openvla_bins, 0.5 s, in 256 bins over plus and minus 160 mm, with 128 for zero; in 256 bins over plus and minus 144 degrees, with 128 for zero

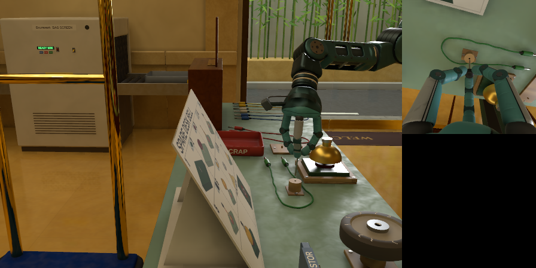R 243 41 985, -1 96 29, 35 -27 90, 13, tips 0 -13 152, 13 8 152, -13 8 152. Base. Camera 1323, 0 -96 -29

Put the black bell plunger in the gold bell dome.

167 66 149 126 129 133 0 128 128 128 128 128 128 128 128 128 128 128 128
